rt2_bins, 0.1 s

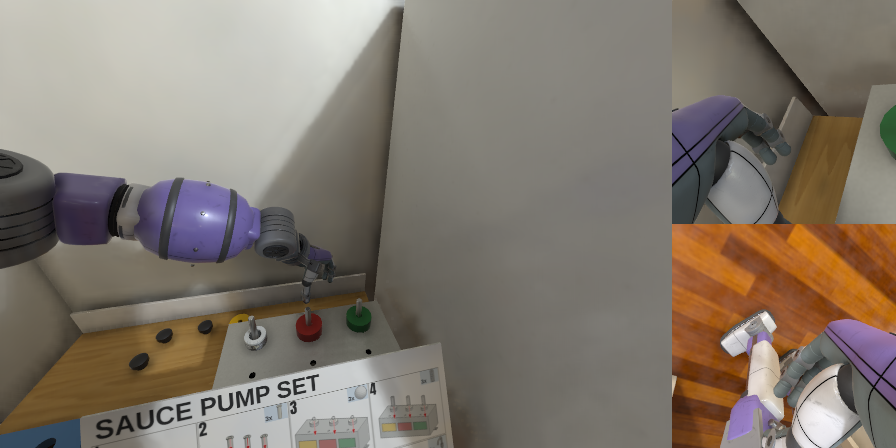R -28 -214 472, 75 43 -50, -60 12 -79, 30, tips 15 25 124, 21 69 125, 4 69 126, -12 70 122. L 583 144 951, 1 5 -100, -94 35 1, 71, tips 16 -4 124, 24 -89 125, 6 -90 125, -10 -40 66. Base. Camera 180 18 1332, 88 17 -45, 20 -98 0

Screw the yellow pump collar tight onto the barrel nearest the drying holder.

0 128 128 128 128 128 128 176 128 128 128 128 128 128 128 128 128 128 128 128 129 145 125 128 127 127 67 128 128 128 128 128 128 128 128 128 128 128 128 128 128 128
